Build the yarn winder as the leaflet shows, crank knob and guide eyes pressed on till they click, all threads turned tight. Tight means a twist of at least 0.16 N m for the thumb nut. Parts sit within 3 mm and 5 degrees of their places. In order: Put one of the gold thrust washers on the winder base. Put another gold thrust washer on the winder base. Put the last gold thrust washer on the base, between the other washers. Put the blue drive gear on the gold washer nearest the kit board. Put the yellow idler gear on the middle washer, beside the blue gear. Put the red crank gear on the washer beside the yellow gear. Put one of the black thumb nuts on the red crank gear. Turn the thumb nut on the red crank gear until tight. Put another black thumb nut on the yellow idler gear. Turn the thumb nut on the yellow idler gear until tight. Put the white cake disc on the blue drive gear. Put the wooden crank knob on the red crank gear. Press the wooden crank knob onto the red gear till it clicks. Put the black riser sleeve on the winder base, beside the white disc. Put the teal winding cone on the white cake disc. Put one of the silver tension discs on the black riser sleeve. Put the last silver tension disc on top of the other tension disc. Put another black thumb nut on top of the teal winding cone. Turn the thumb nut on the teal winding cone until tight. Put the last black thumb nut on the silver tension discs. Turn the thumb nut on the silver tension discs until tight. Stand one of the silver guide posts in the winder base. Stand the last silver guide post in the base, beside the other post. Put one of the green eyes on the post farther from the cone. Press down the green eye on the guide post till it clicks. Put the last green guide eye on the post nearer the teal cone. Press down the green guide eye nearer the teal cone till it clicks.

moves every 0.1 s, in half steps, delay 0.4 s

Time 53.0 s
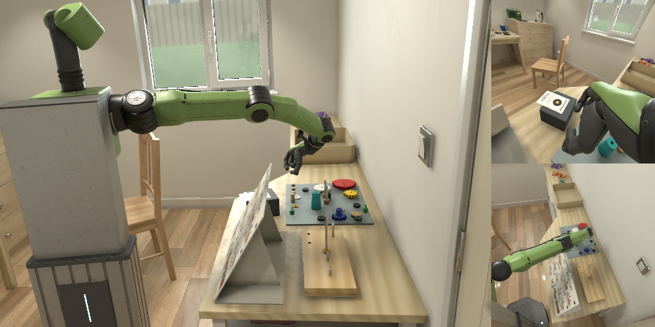C518 R532634612463592488471501596019t517523606i517570608m506543574r490540566e506558561

R507512562515536493500
R506510561512536493500
R505508556514536495500
R506504554514536495500
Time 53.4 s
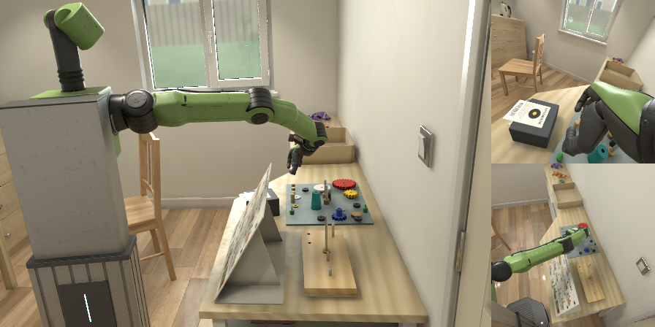C518 R533637626466594505495493600020t517523606i517571608m506543574r490540566e506559559

R503502550515536493500
R502500546515536493500
R502498542514536495500
R499494538514534495500
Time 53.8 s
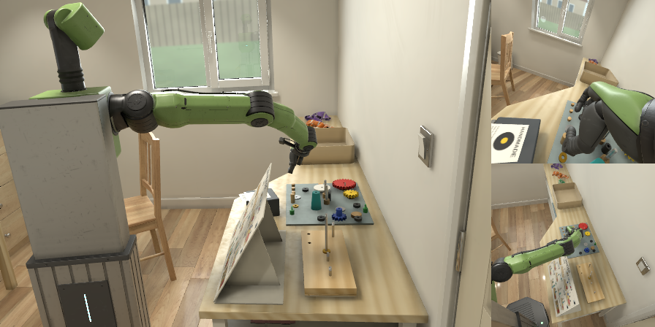C518 R535639639473594521520484597020t517523606i517571608m506543574r490540566e506561557

R497492532514534495500
R496490528514536495500
R497488522512538496500
R496484518513536497500
